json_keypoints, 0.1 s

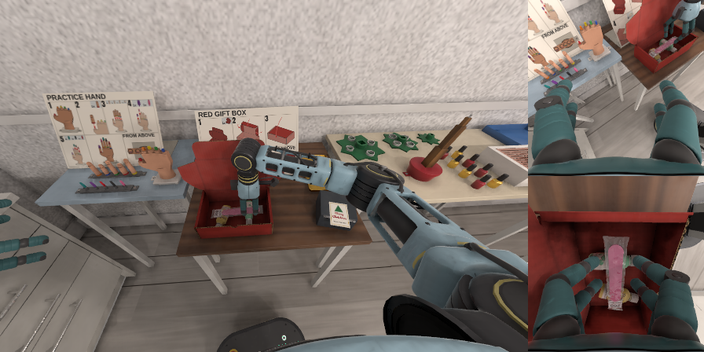R 485 -61 78, 0 3 -100, -98 17 0, 43, tips 19 -29 131, 19 30 131, -19 29 131, -19 -29 131. L 399 385 280, 62 -49 -61, -70 -70 -14, 112, tips 19 66 131, 19 -66 131, -19 -66 131, -19 66 131. Base. Head -15 46. Camera 131 -18 585, 67 -18 -72, -26 -97 0
{"right": {"points": [485.1, -64.6, 197.7, 516.3, -67.0, 77.7, 454.5, -56.0, 77.8], "thumb": [18.6, -29.1, 131.1], "index": [18.6, 29.9, 130.9], "middle": [-18.6, 29.5, 131.3], "ring": [-18.6, -28.5, 130.9]}, "left": {"points": [325.2, 444.3, 353.5, 353.1, 338.7, 270.9, 445.2, 431.2, 288.9], "thumb": [18.6, 66.1, 131.0], "index": [18.6, -66.2, 131.0], "middle": [-18.6, -66.2, 131.0], "ring": [-18.6, 66.2, 131.0]}, "base": [0.0, 0.0, 0.000], "head": [-0.258, 0.798]}

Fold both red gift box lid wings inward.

{"right": {"points": [472.4, -96.2, 233.6, 506.2, -79.7, 114.9, 440.6, -70.0, 116.2], "thumb": [18.6, -31.9, 131.1], "index": [18.6, 30.9, 130.9], "middle": [-18.6, 32.0, 131.3], "ring": [-18.6, -31.4, 130.9]}, "left": {"points": [325.1, 443.9, 353.7, 353.0, 338.5, 271.0, 445.1, 430.9, 289.1]}, "base": [0.1, -0.2, 0.001]}
